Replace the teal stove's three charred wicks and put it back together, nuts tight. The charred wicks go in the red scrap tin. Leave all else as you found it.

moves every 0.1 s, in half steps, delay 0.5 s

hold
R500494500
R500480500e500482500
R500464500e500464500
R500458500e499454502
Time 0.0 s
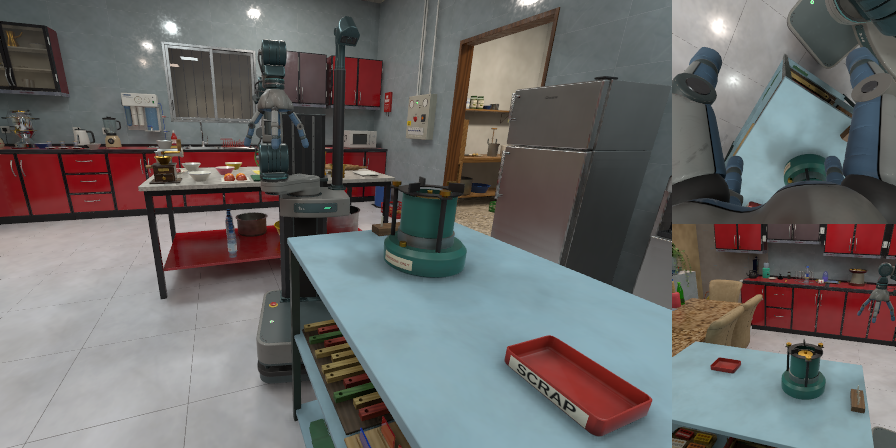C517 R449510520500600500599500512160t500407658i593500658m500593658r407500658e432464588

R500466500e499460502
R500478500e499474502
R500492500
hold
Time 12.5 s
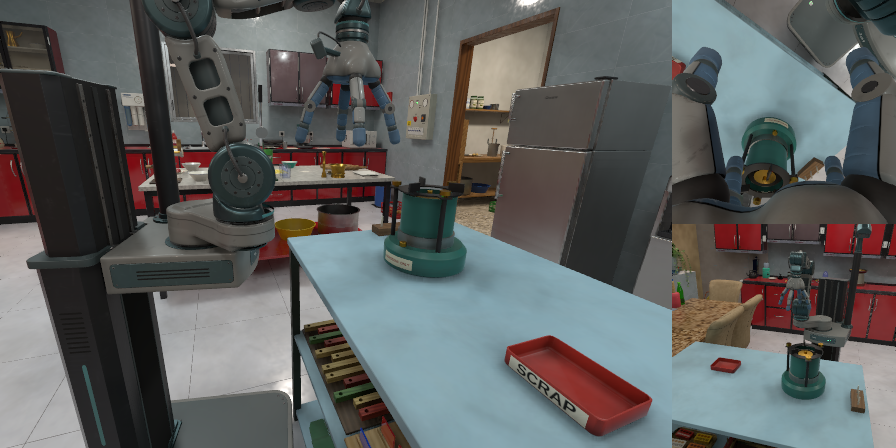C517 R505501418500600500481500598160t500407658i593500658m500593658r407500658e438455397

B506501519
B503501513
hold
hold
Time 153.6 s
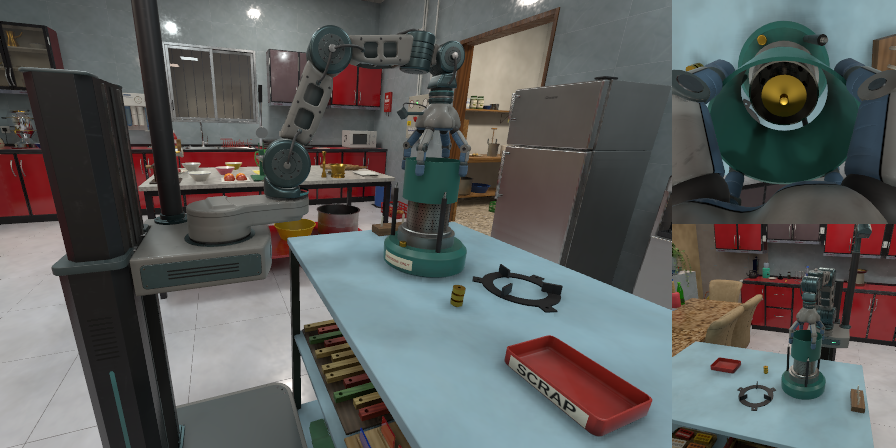C517 R562516468500600500564500577139t500421658i580500658m500580658r421500658e491458454

R407498557i470498502m498468502r530498502
R408516558i470498503m498469502r530498502
R413532557i470498503m498469502r530498502e421494515
R418548555i470498502m498468502r530498502
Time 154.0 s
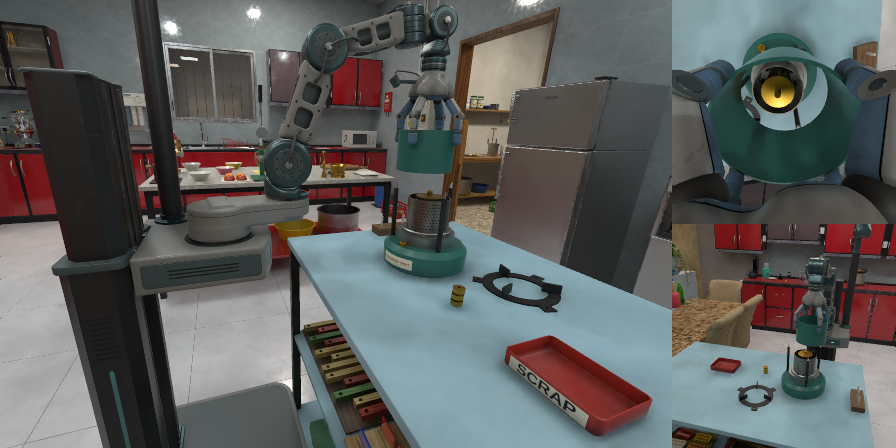C517 R552501473500600500564500577139t500421658i580500658m500580658r421500658e482455456

R425560554i469498502m498468502r530498502
R437572548i469498502m498469502r530498502
R446582542i470498502m498469502r530498502
R458592534i470497502m498469502r530498502
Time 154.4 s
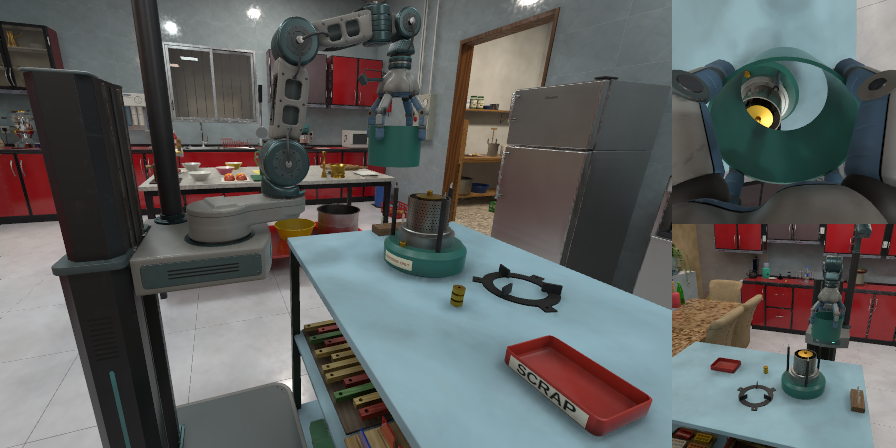C517 R533502484500600500564500577139t500421658i580500658m500580658r421500658e465453458

R472600523i470497502m498468502r530497502
R484606512i470497502m498468502r530497502
R493608506i470497502m498469502r530497502
R497608501i470497502m498469502r530497502
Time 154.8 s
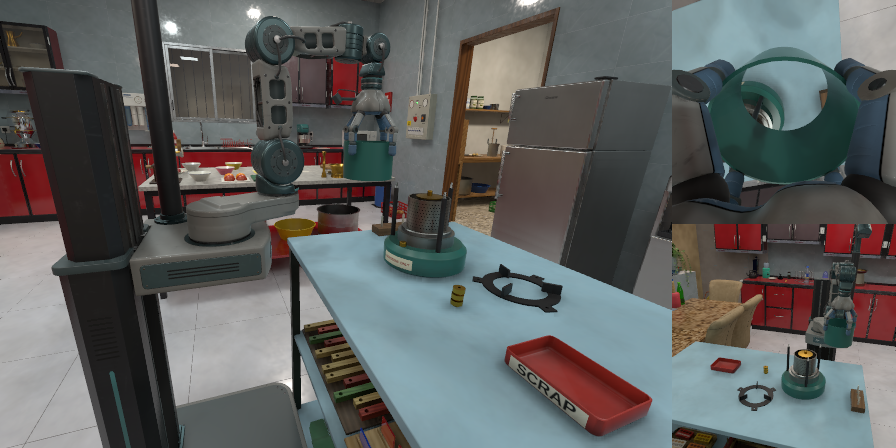C517 R518516495500600500564500577139t500421658i580500658m500580658r421500658e454453460

R500606500i470497502m497469502r530497502
R501594498i470497502m497468502r530497502
R501580498i470497502m497468502r530497502
R501556498i470497502m497469502r530497502
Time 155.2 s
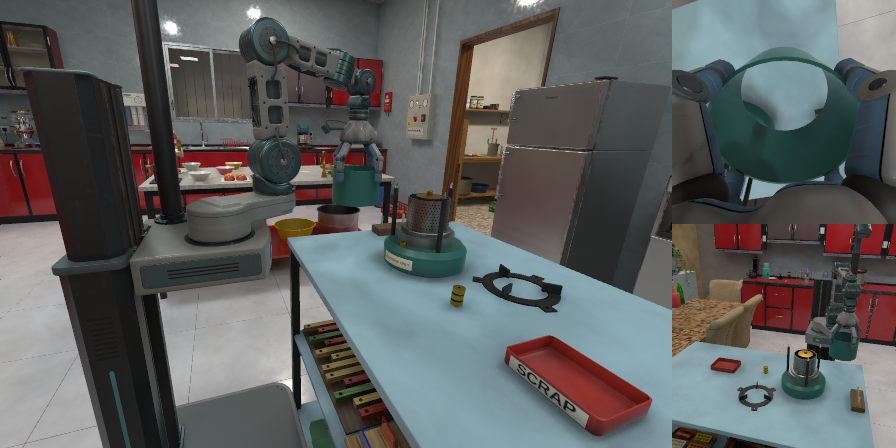C517 R512538499500600500564500577139t500421658i580500658m500580658r421500658e455453462

R501532498i470497502m497469502r530497502
R500512500i470497502m497469502r530497502
Ri470497502m497469502r530497502
Ri470497502m497469502r530497502
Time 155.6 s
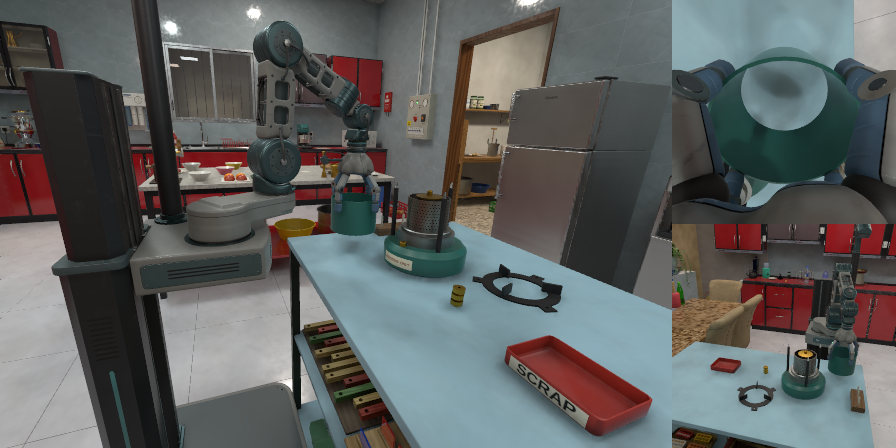C517 R512559499500600500564500577139t500421658i580500658m500580658r421500658e464453468

Ri470496502m497469502r530497502
Ri470496503m497469502r530497502
R501504498i470496503m497469502r530496502
R503512499i470496502m497469502r530496502
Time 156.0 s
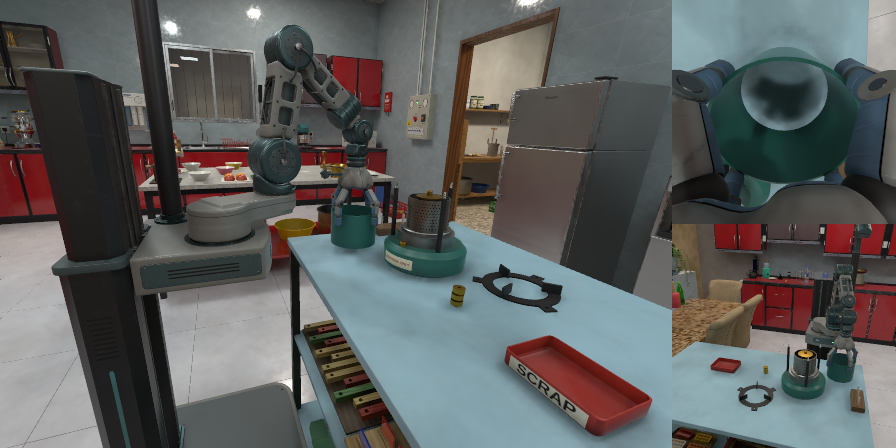C517 R512566499500600500564500577139t500421658i580500658m500580658r421500658e466454469

R503518499i470496502m497469502r530496502
R500516500i470496502m497469502r530496502
R498512499t500510501i485498502m498485502r515498502
Rt500500501i501500500m500499500r501500500
Rt500498500i502500500m500502500r498500500
Rt500496500i504500500m500504500r496500500
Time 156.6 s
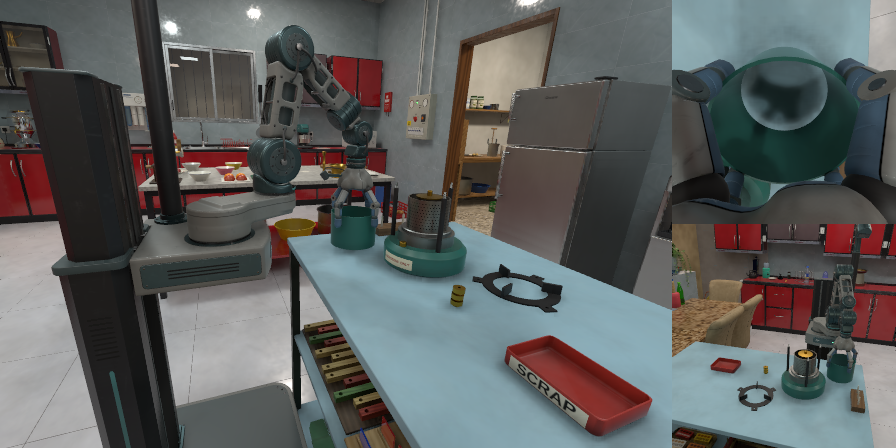C517 R513568499500600500564500577139t500421658i580500658m500580658r421500658e468454470

Rt500490500i509500500m500510500r490500500
Rt500487500i511500500m500512500r487500500
Rt500491500i508500500m500508500r491500500
Rt500498500i502500500m500502500r497500500
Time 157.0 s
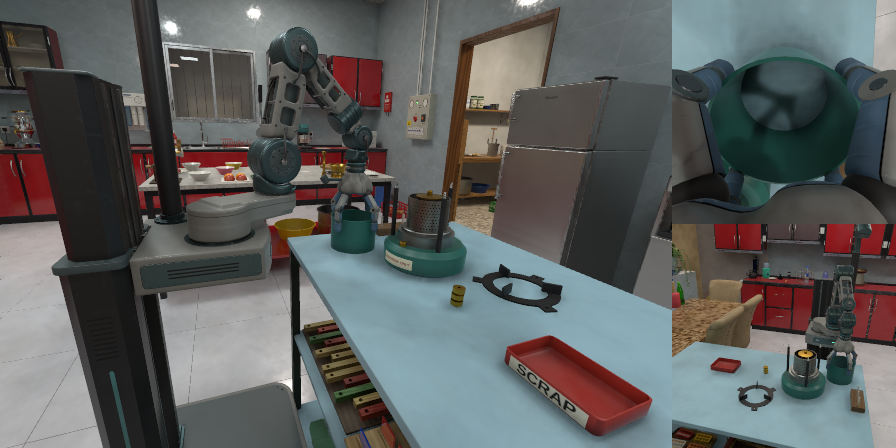C517 R512570499500600500564500577143t500419658i582500657m500581657r420500658e469454471

hold
hold
Ri499500500
hold
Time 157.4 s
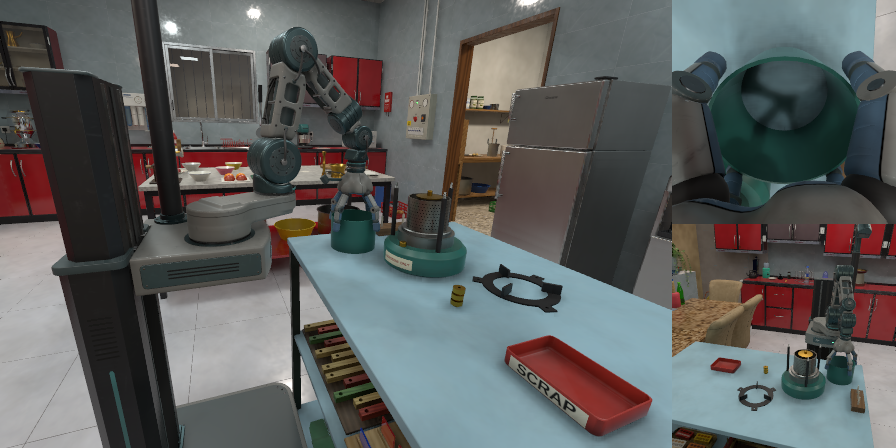C517 R512570499500600500564500577160t500407658i593500657m500593657r408500658e469454471

R502502501
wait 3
R500490500
R500478500
R500456500
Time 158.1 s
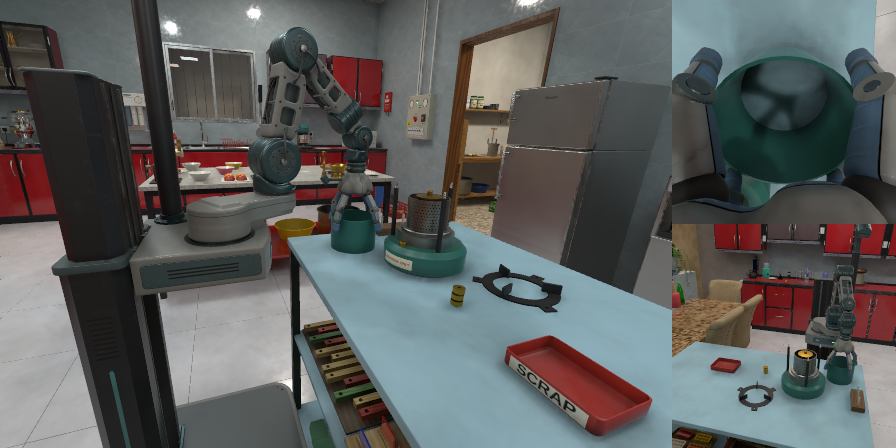C517 R513570499500600500564500577160t500407658i592500657m500593657r407500658e469454471

R504438500
R522420505
R541412507t500506500i494500500m500494500r505500499
R557412506t500512500i488500500m500488500r511500499
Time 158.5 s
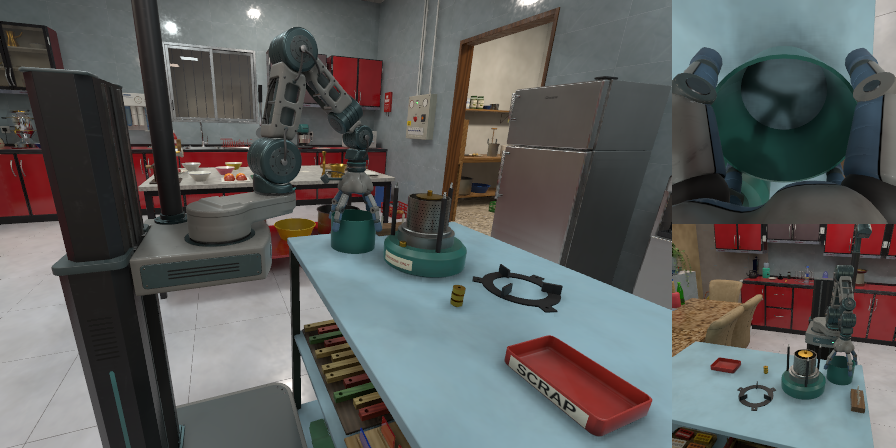C517 R513568499500600500564500577160t500407658i592500657m500593657r407500658e468454470

R566418499t500511500i488500500m500488500r511500500
R574424487t500509500i490500500m500490500r511500500
R579430476t500504501i493500502m500493502r507500502
R579440461t500503500i498500500m500497500r503500500
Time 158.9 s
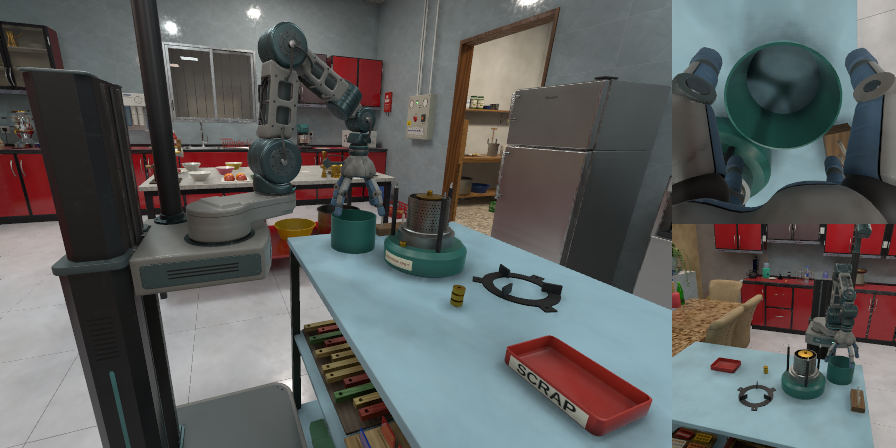C517 R517552500500600500564500577160t500409658i591500658m500591658r408500658e463453466

R580450448t500504500i492500501m500492501r507500501
R580464435t500512501i481500501m500481501r519500501
R575474426t500501500i498500500m500498500r502500500
R569484419t500496499i507500498m500507498r494500498
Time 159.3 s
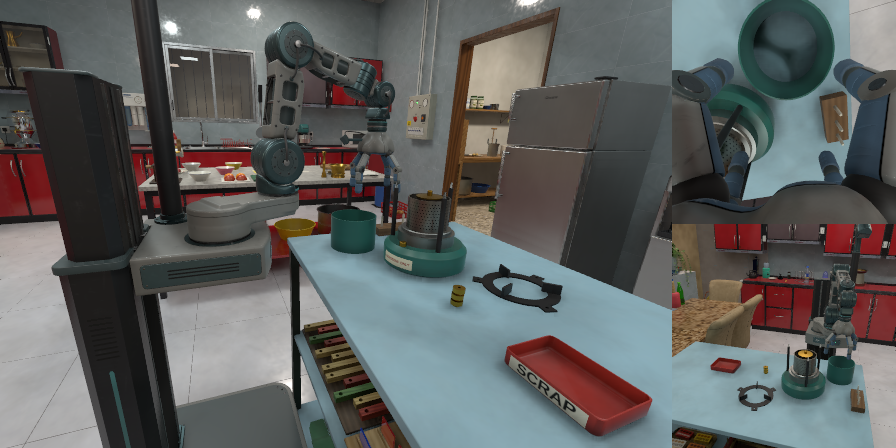C517 R531536498500600500564500577137t500421658i578500658m500578658r421500658e470454465

R565492419m500511498
R558498425t500497499e539510480
R546500437
R530498458
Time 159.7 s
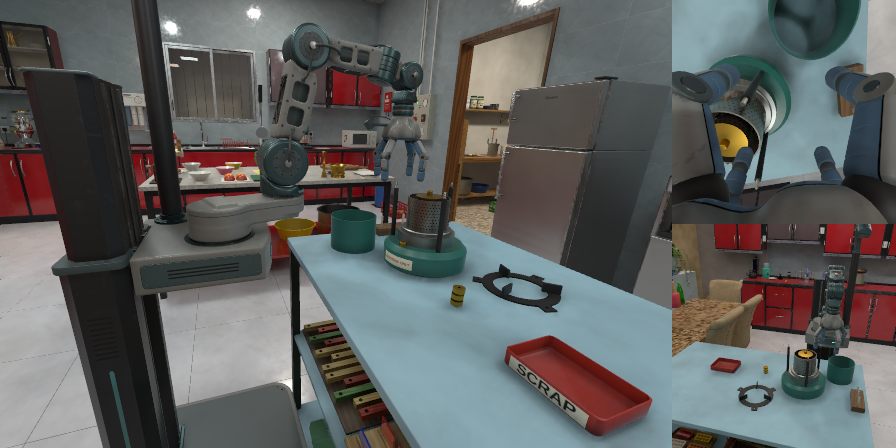C517 R547528486499600500564500577117t500429659i566500660m500566659r433500660e480455461

R520498474
R510500487
hold
hold
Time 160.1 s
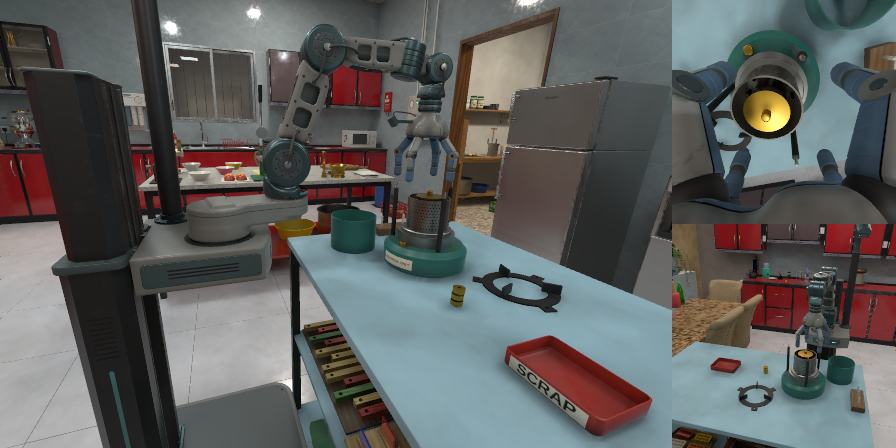C517 R559527471499600500564500577134t500423658i576500657m500576658r423500657e489457456

hold
R500508500
R500518500
R500534500
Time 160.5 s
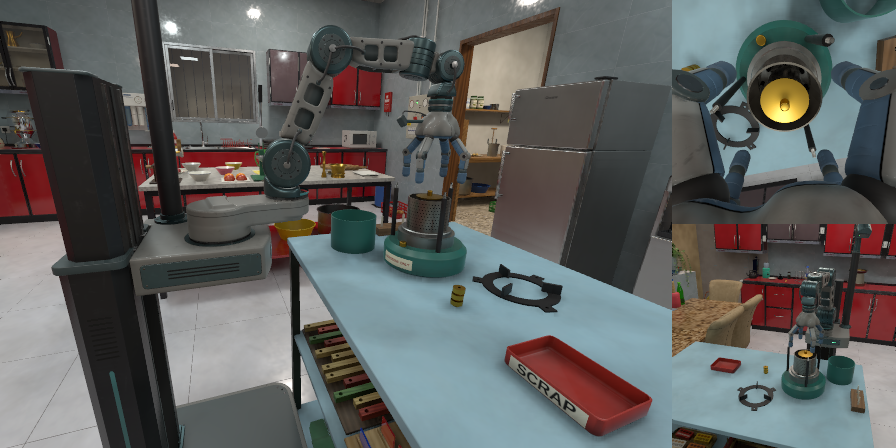C517 R562527467500600500564500577134t500423657i577500657m500576657r423500657e491458455

R499550502
R499564502
R500568500
R500558500
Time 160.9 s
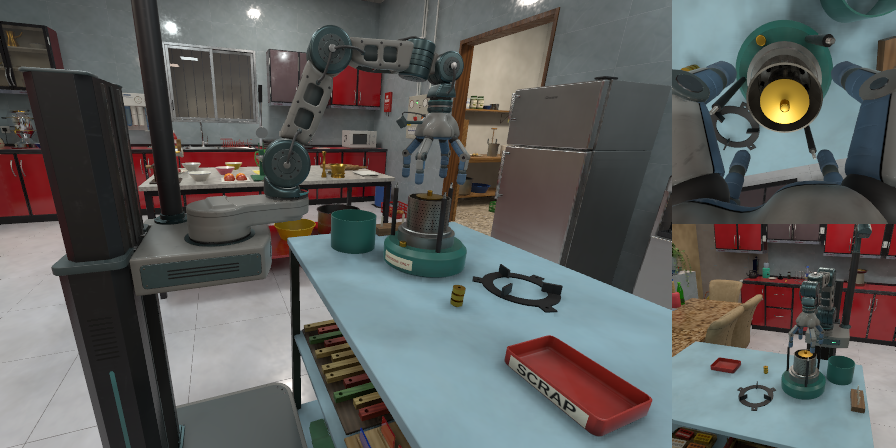C517 R562528467500600500564500577134t500423657i577500657m500576657r423500657e491458455

R498544499
R498528499
R500518500
R500510500
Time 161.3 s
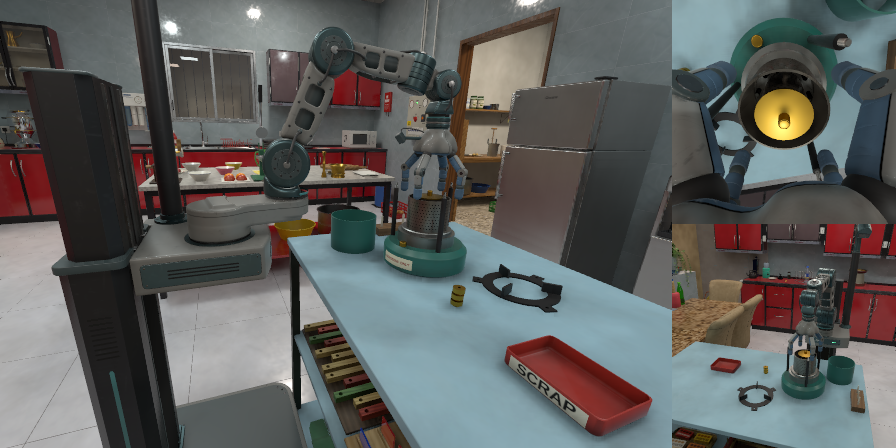C517 R562540468500600500564500577134t500423657i577500657m500576657r423500657e493459455

hold
hold
Rt500505500i494500500m500495500r506500500
hold
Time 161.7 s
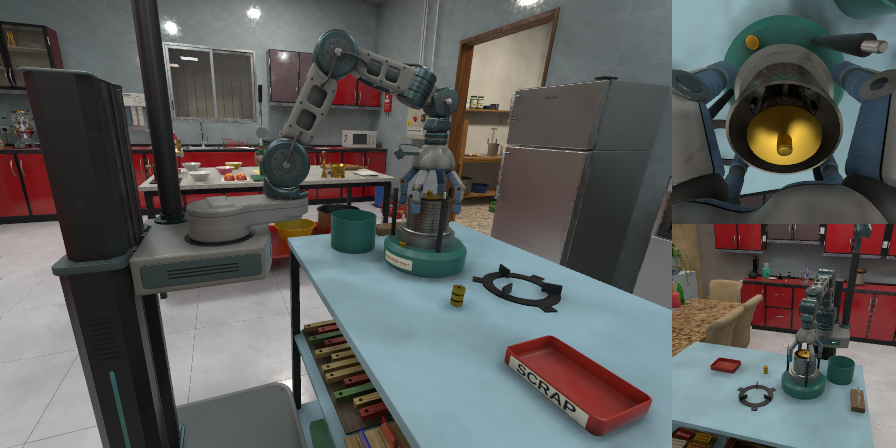C517 R562547467500600500564500577134t500423657i577500657m500576657r423500657e495459456

Rt500505500i494500500m500495500r506500500
Rt500505500i494500500m500495500r506500500
Rt500505500i494500500m500495500r506500500
Rt500505500i494500500m500495500r506500500
Rt500505500i494500500m500495500r506500500
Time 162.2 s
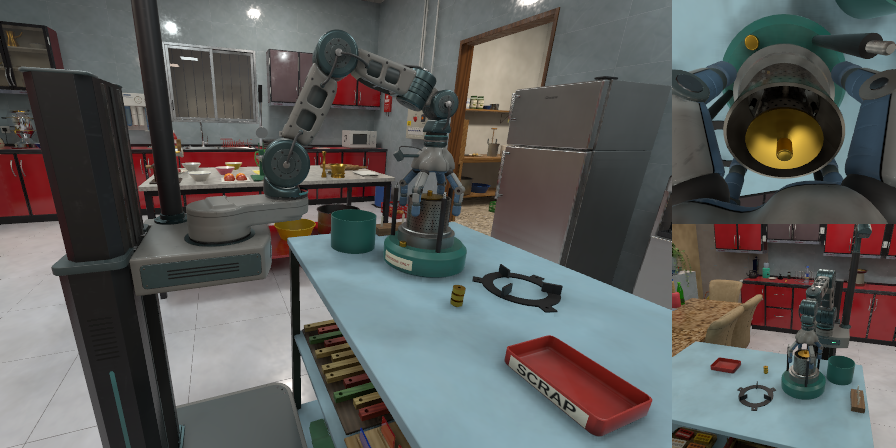C517 R562548467500600500564500577130t500426657i574500657m500574657r425500657e495459456

Rt500505500i494500500m500495500r506500500
Rt500505500i494500500m500495500r506500500
Rt500505500i499500500m500495500r501500500
Rt500502500i497500500m500497500r504500500
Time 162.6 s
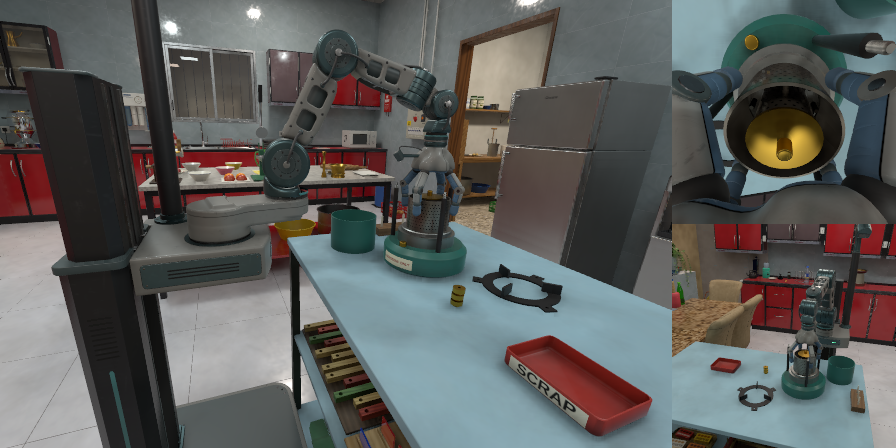C517 R562548467500600500564500577118t500432657i567500657m500569657r432500657e495459456

Rt500506500i489500500m500490500r511500500
Rt500511499i482500499m500483499r518500499
Rt500512499i479500498m500480498r520500498
hold
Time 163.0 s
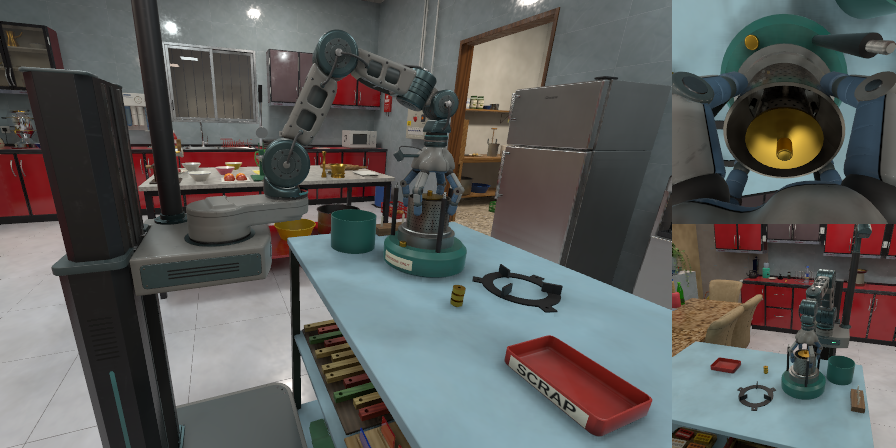C517 R562548467500600500564500577106t500438657i562500657m500563657r437500657e495459456

Rm500481499
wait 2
R500488500
R500474500
R501450498
R501428498
R500406500
R498394499
R494396495
R485408485
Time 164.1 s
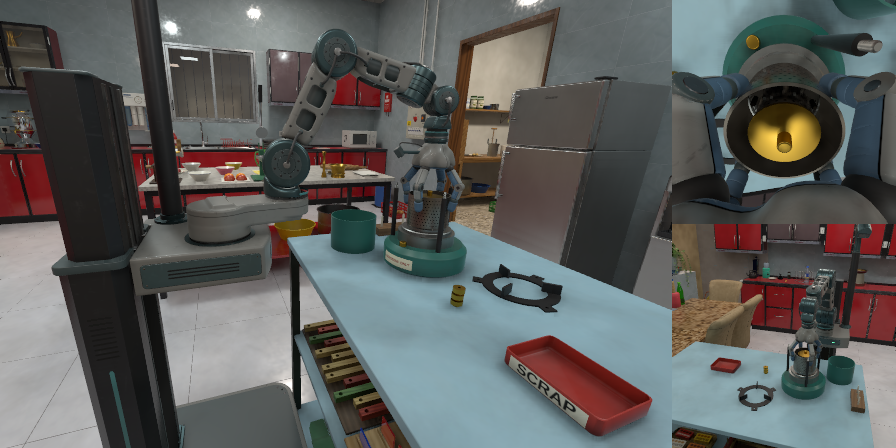C517 R562543467500600500564500577106t500438657i562500657m500563657r437500657e493459455

R466436469
R450468456e447484491
R435498440e431484493
R428518430
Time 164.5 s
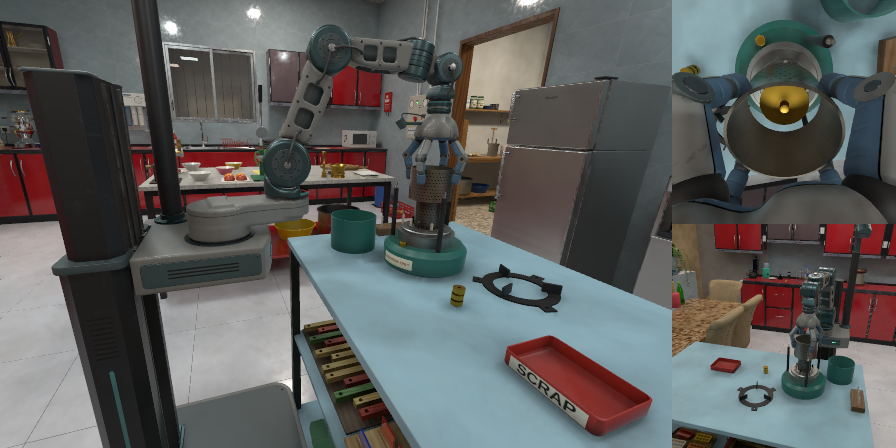C517 R561522467500600500564500577106t500438657i562500657m500563657r437500657e490457454

R432538421
R440552418
R450564425
R458572427
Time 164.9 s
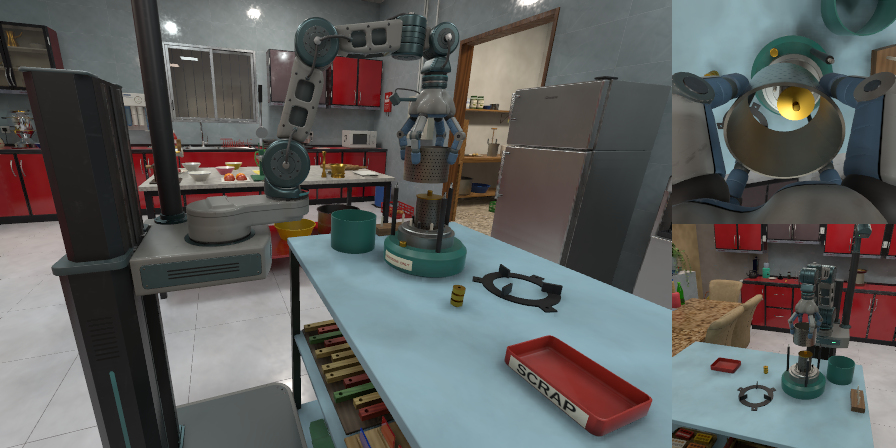C517 R552514458500600500564500577106t500439657i562500657m500563657r437500657e480454451

R468580429
R476586432
R481590439
R484594442
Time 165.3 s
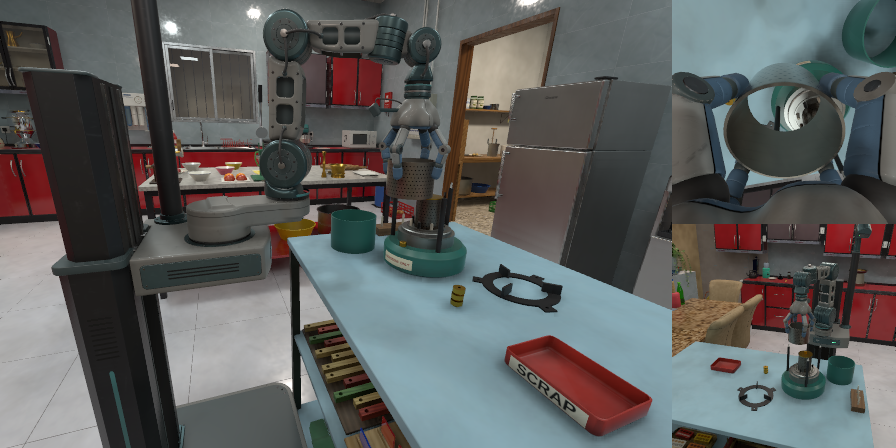C517 R539525442500600501564499577106t500439657i562500657m500563657r437500657e468453448

R487598450
R491600461
R494592475
R497580488
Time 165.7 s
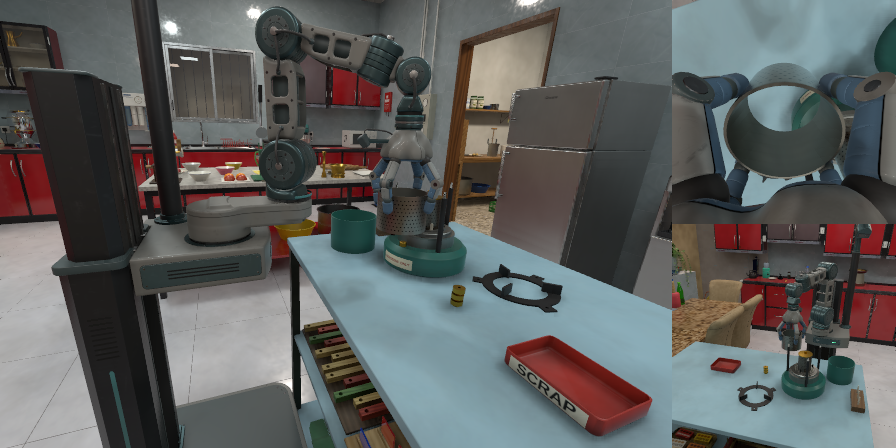C517 R534543428500600501564500577106t500439657i562500657m500563657r437500657e468453444

R500556496
R500534500
R500514500
hold
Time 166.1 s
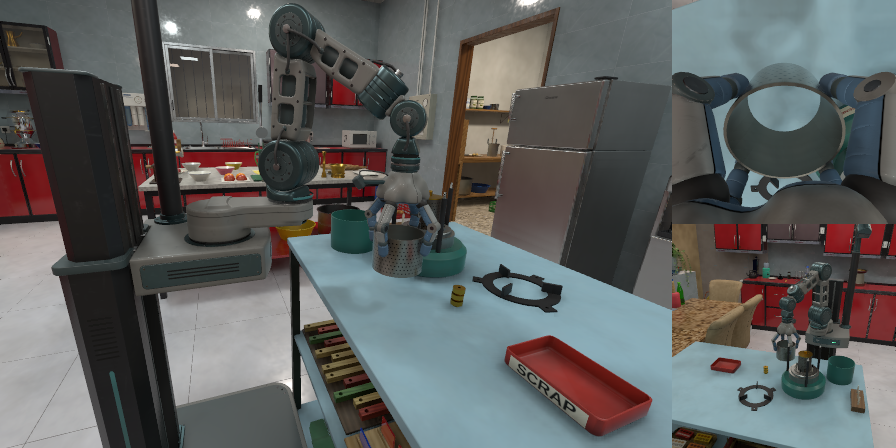C517 R532563419499600501564500577106t500439657i562500657m500563657r437500657e479453438

R500500500
hold
hold
R500508500
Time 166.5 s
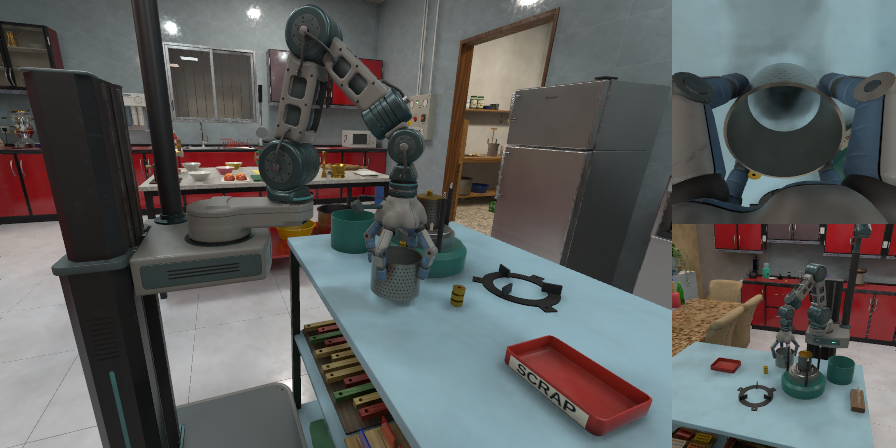C517 R532572419500600500564500577106t500439657i562500657m500563657r437500657e485455435

R502516501
R502518501
R500514500t500508499i485501499m500486499r515501499
R498508499t500503500i495500500m500495500r505500500
R500504500t500499500i501500500m500501500r499500500
Rt500497500i503500500m500503500r497500500
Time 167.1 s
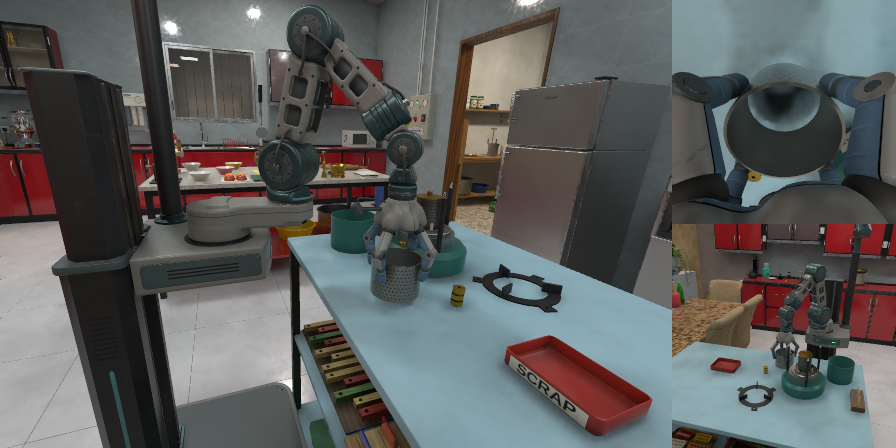C517 R532574419500600500564500577106t500439657i562500657m500563657r437500657e486455435

Rt500495500i505500500m500505500r495500500
R500500500t500484500i515500500m500515500r485500500
Rt500487500i513500500m500512500r488500500
Rt500492500i509500500m500507500
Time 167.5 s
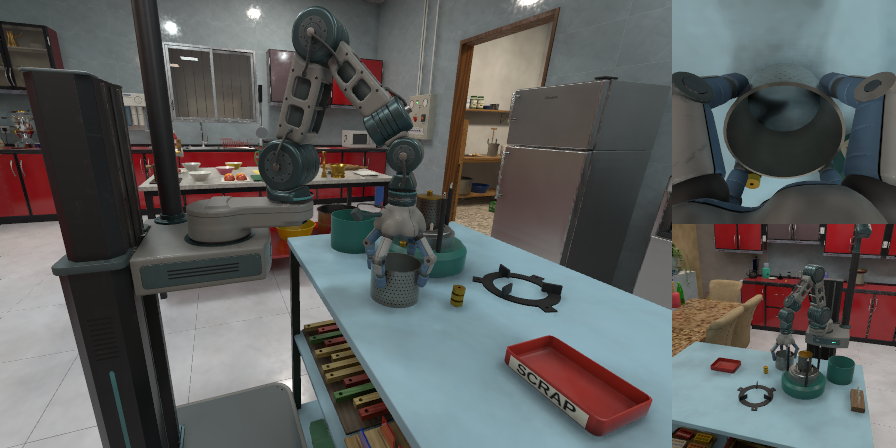C517 R532576419500600500564500577108t500437657i563500657m500564657r436500657e488455434

Ri502500500r498500500
hold
hold
hold
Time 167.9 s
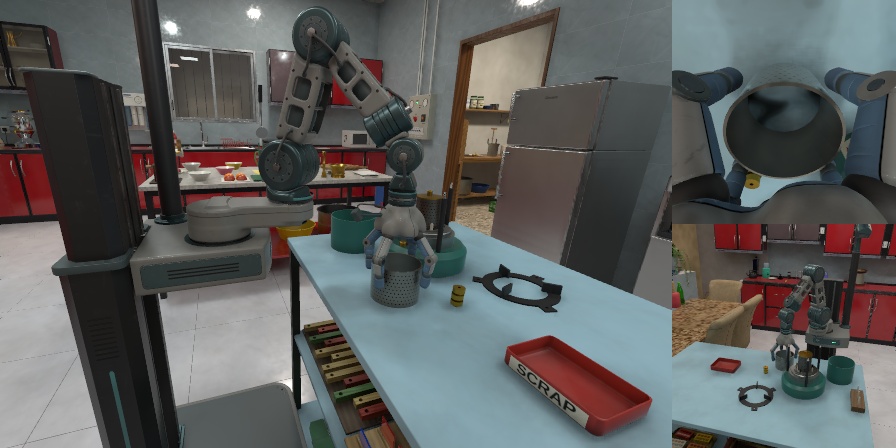C517 R532576419500600500564500577132t500424657i575500658m500576658r425500657e488456434

R500490500
R500476500
R500456500
R503438503
R509420515
R518408528t500506500i494500500m500494500r506500500
R527408543t500513500i488500500m500488500r512500500
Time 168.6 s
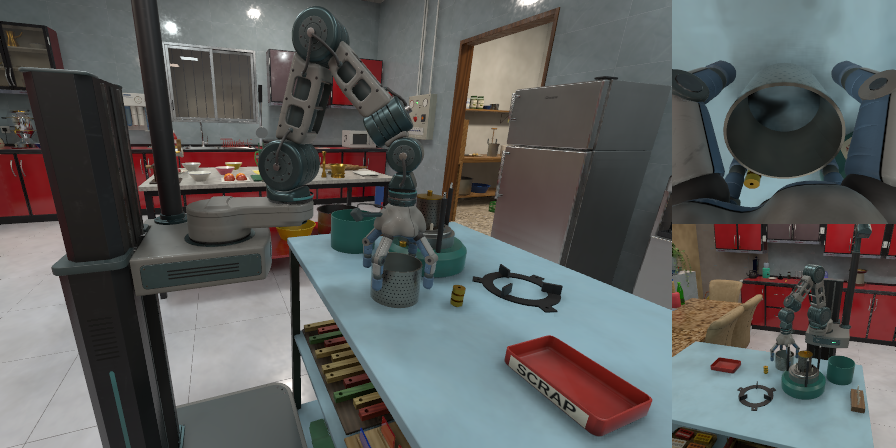C517 R532574419500600500564500577135t500423657i577500657m500577658r423500657e486455435

R535414553t500512500i488500500m500488500r512500500
R539418559t500512500i488500500m500488500r512500500
R540420562t500511500i488500500m500488500r512500500
R541422565t500503500i496500500m500497500r504500500
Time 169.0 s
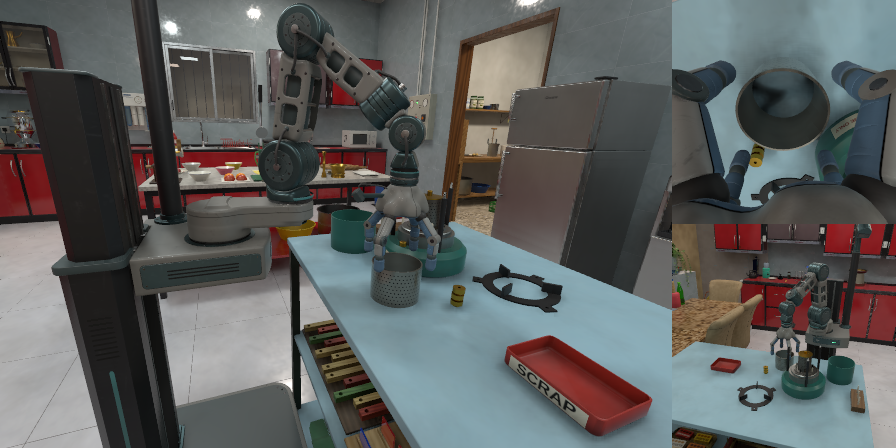C517 R533560421500600500564500577135t500423657i577500657m500577658r423500657e476453439

R543426565t500507500i490500500m500490500r510500500
R547436571500500500500t500502500i498500500m500498500r502500500
R550446579t500506499i491500499m500491499r509500499
R554462585t500501500i500500499m500500499r501500500
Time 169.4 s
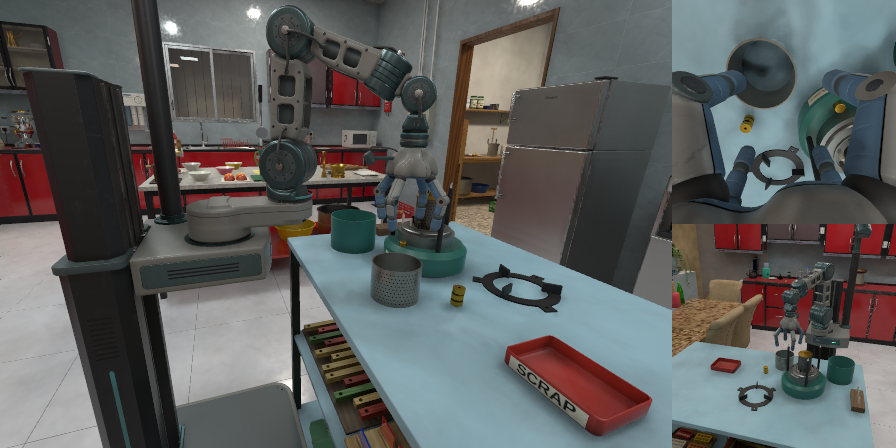C517 R540542431500600500564500577106t500438657i563500658m500563658r437500657e473453444

R556480586t500499500i501500500r499500500
R551500578m500502500
R540512566t500499500r498500500
R526516545
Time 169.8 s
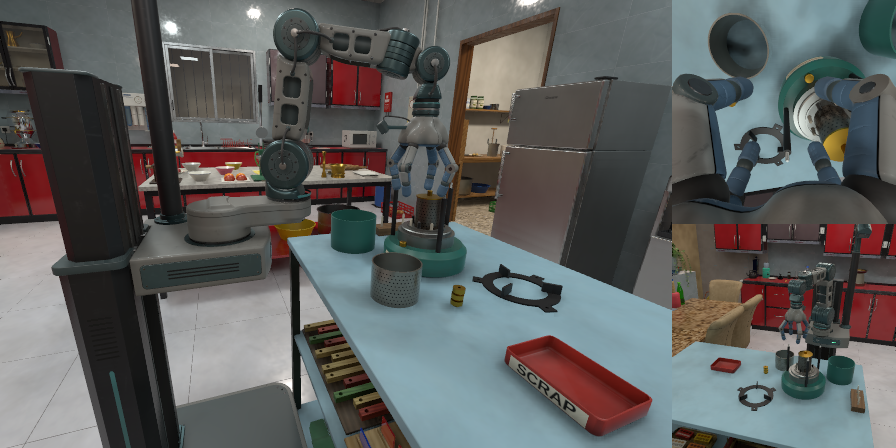C517 R549528445500600499565500576092t500444657i556500658m500556658r444500658e478454447

R516512527
R508508510
R503502503
hold
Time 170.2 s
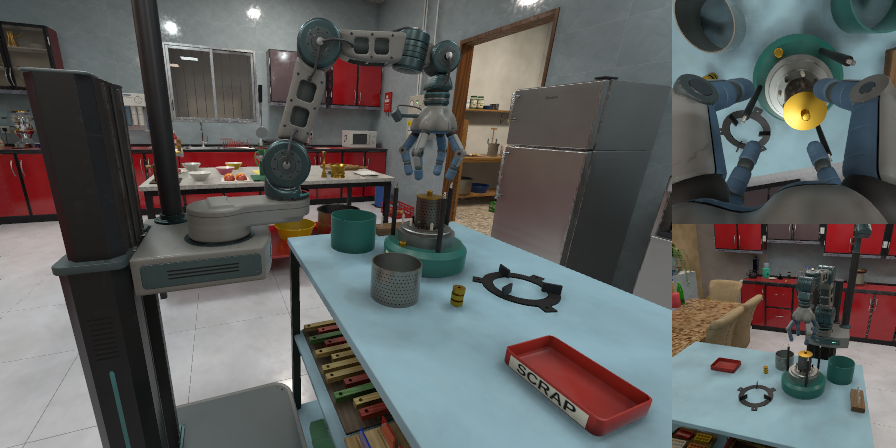C517 R559524462499600499565501576091t500444657i555500657m500555657r445500657e489457453

hold
R501508498
R501518498
R500534500
